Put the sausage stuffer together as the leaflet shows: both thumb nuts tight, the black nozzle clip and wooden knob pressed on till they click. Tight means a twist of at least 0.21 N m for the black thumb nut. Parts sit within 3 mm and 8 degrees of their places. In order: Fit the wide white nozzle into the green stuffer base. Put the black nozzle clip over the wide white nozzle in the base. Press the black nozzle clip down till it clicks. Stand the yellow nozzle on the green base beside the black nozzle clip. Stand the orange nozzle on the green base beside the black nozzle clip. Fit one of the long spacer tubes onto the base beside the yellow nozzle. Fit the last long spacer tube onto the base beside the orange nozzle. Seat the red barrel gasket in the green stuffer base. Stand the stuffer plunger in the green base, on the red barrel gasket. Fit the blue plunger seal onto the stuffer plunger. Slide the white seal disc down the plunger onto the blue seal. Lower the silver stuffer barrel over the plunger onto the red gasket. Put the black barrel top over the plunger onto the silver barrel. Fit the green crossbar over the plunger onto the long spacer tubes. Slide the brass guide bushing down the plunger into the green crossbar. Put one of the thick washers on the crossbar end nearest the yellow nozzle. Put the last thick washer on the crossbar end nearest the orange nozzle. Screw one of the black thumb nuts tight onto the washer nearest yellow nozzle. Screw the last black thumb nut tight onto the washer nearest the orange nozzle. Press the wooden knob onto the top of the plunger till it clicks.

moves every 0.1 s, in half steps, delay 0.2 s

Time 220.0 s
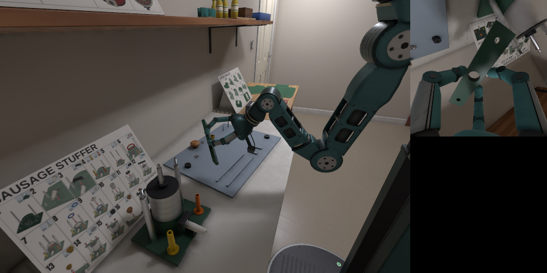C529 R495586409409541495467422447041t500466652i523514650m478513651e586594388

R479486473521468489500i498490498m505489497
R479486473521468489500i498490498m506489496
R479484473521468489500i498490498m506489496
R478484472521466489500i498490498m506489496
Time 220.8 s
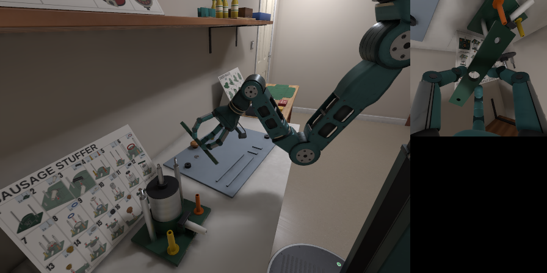C529 R486581396425559470490445417041t500466652i524514650m478513651e568587390

R476484471521468492500i498490498m505489497
R482488477516476493500i498490498m505489497
R491492487509488496500i498490498m506489496
Ri498490498m506489496
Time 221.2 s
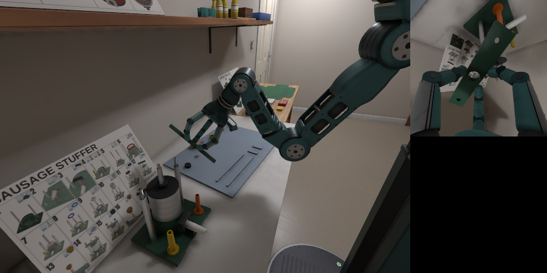C529 R481578390437568464508459409041t500466652i524514650m478513651e559582389

Ri498490498m506489496
Ri498490498m505489496
Ri498490498m505489496
R498498499500498500500i498490498m505489497
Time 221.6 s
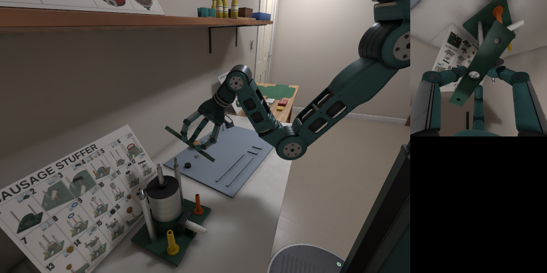C529 R481578390439570464510461408041t500466652i524514650m478513651e559582389

R491494487508488495500i498490498m505489497
R483490475517476492500i498490498m505489497
R478486467522470488500i498490498m506489496
R480488468520468487500i498490498m506489496
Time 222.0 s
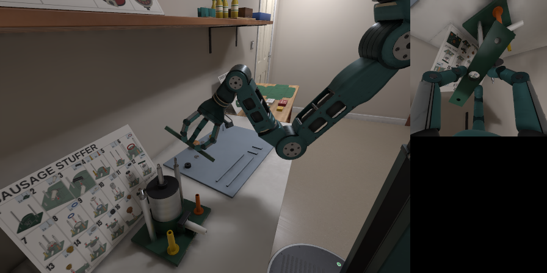C529 R480577388442573463514464408041t500466652i524514650m478513651e556580388

R481488467520468487500i498490498m506489496
R482488468520468487500i498490498m505489496
R480486468521470489500i498490498m505489496
R478486467521468492500i498490498m505489496
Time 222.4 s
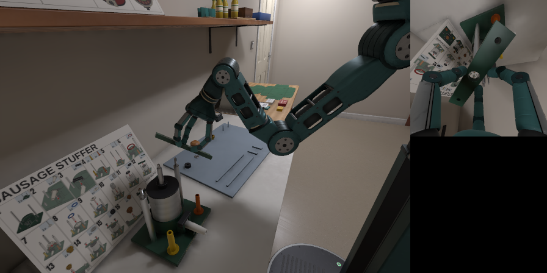C529 R476576381459583463533475409041t500466652i524514650m478513651e547573384

R476486466521468492500i498490498m505489497
R476486466521468489500i498490498m505489497
R476484466521470489500i498490498m505489497
R476486466521470492500i498490498m506489496
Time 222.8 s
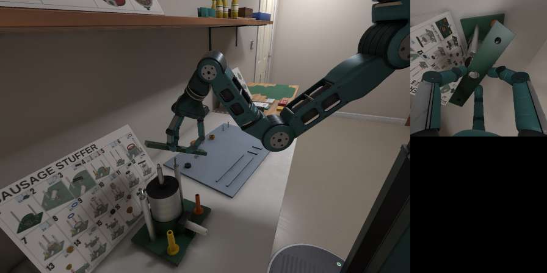C529 R471573374473591468551486415041t500466652i524514650m478513651e540565379

R476486466521468492500i498490498m506488496
R476488466521468492500i498490498m506489496
R478490467521468492500i498490498m506489496
R480494468522470490500i498490498m506489496
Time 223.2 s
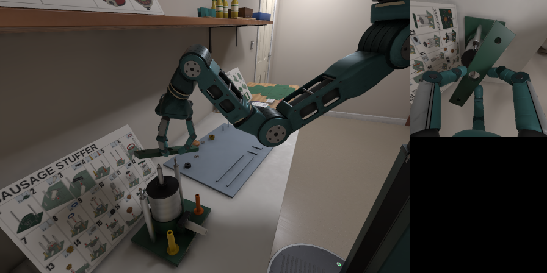C529 R466571368486597478569494428041t500466652i524514650m478513651e535557373

R480496471522470490500i498490498m506489496
R483500475521470492500i498490498m506489496
R489506484518474495500i498490498m506489496
R495508492512482496500i498490498m506489496
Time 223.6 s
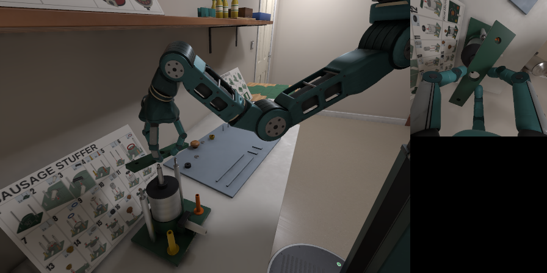C529 R462570362497600492583498444041t500466652i524514650m478513651e532549367

R499510497506490499500i498490498m506489496
R500508500i498490498m506489496
R502506501i498490498m506489496
Ri498490498m506489496
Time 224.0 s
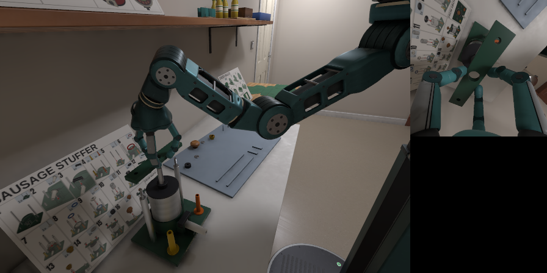C529 R461573360500600500589500454041t500466652i524514650m478513651e532549365

Ri498490498m506489496
R500498500i498490498m506489496
R500500500i498490498m506489496
R500512500502500501500i498490498m506489496
R502528501503500502500i498490498m506489496
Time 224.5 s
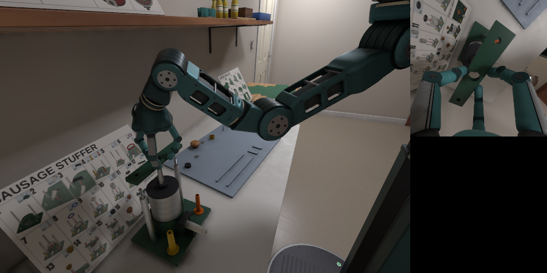C529 R461573360500600500589500454041t500466652i524514650m478513651e532549365

R502534501i498490498m506489496
R502528501501498503500i498490498m506489496
R502522501501498503500i498490498m506489496
R502518501i498490498m506489496
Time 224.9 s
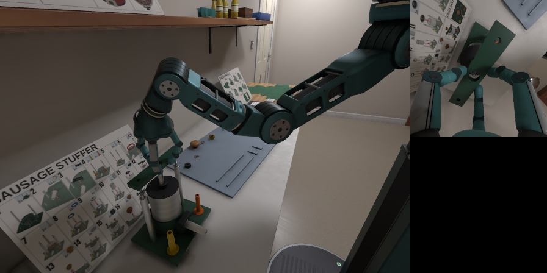C529 R461579360499600501589501454041t500466652i524514650m478513651e534553365

R500514500i498490498m506489496
R501512498i498490498m506489496
Ri498490498m506489496
Ri498490498m506489496
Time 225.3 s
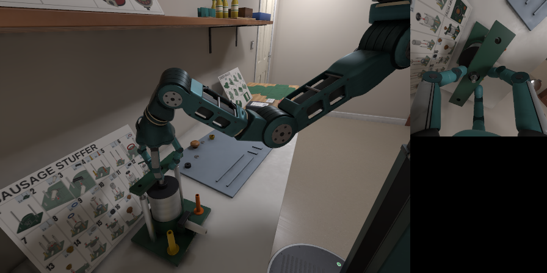C529 R461583360498600501589502455041t500466652i524514650m478513651e535556365

R500498500i498490498m506489496
Ri498490498m506489496
R500500500i498490498m506489496
R500508500502500501500i498490498m506489496
R502520501i498490498m506489496
R502522501i498490498m506489496
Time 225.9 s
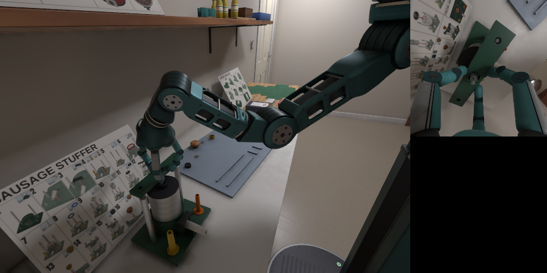C529 R461583360498600501589503455041t500466652i524514650m478513651e536556365

R502518501i498490498m506489496
R500512500i498490498m506489496
R500508500i498490498m506489496
R500504500i498490498m506489496
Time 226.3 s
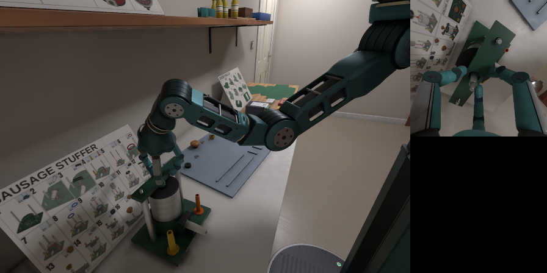C529 R461588360498600502589503455041t500466652i524514650m478513651e537558365

Ri498490498m506489496
Ri498490498m506489496
Ri498490498m505489496
Rt500513496i497495499m505493498
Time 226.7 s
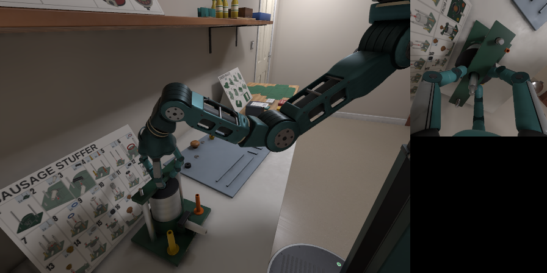C529 R461589360498600502589503455043t500465653i524514651m477513652e537558365

Rt500504499i499497500m501497500
Rt500499500i501500500m499500500
Rt500499500i501501500
R500500500t500499500i502501500m498501500
Rt500499500i503502500m498501500
Rt500495499i507504500m493504500
Rt500494500i509505501m489506501
Rt500497500i506504501
Rt500501500m495503501
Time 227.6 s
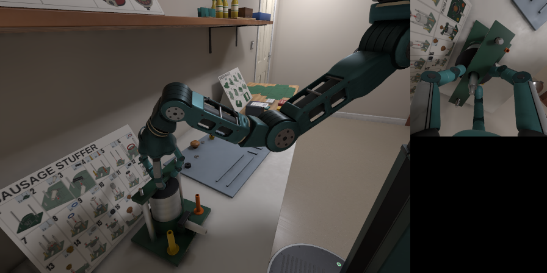C529 R461589360498600502589503455052t500461652i529517651m473516651e537558365

R500498500i501501501
R500482500t500502500
R500464500
R500448500
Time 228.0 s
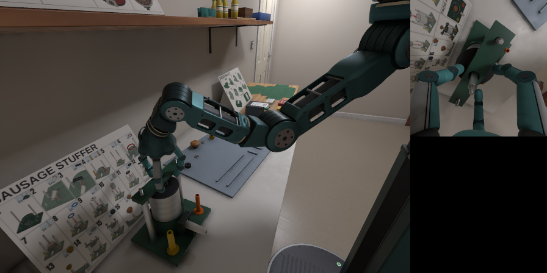C529 R461589360498600502589503455062t500460652i534519652m466520653e537558365

R502442501
R500448500
R500464500
R500480500
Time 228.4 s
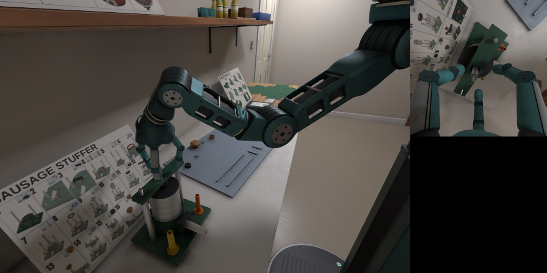C529 R461578360497600502589503455062t500461652i534520653m466520653e534553365

hold
hold
hold
Rt500498501i502501501m498501501
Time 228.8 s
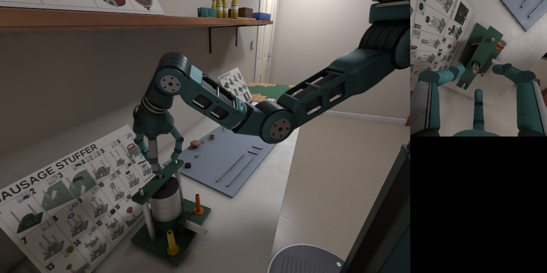C529 R461574360498600502589503455062t500461652i534520653m466520653e533551364

Rt500487503i511507503m489506503
Rt500471503i525515503m475514503
Rt500464500i533519499m467519499
Rt500469497i529517497m471517497
Rm483510496
